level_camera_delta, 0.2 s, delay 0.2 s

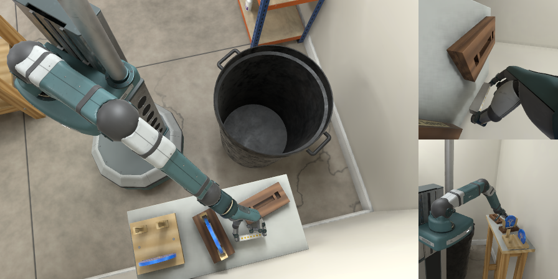R 133 1057 -48, 15 62 -77, 98 0 19, 52, tips 16 1 124, 15 93 126, 6 44 71. Base. Camera 1994, -1 97 26, 100 1 0

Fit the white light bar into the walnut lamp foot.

R480467514500500500485t500503500i500498500m500500500 B500500500
